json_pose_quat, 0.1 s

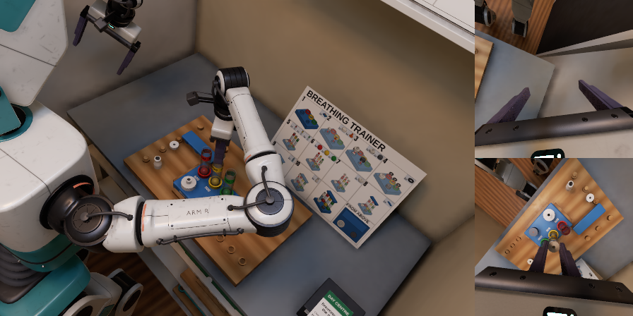R 437 -259 198, 0 0 -100, 92 39 0, 29. L 455 194 271, -12 44 -89, -30 84 45, 128. Base. Camera -121 -554 993, 57 25 -78, 55 -82 14
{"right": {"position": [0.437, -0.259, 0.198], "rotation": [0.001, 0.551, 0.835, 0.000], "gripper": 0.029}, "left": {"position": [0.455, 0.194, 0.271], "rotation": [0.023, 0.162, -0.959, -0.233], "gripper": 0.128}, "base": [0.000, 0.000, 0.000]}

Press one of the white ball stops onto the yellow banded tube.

{"right": {"position": [0.436, -0.259, 0.187], "gripper": 0.014}}
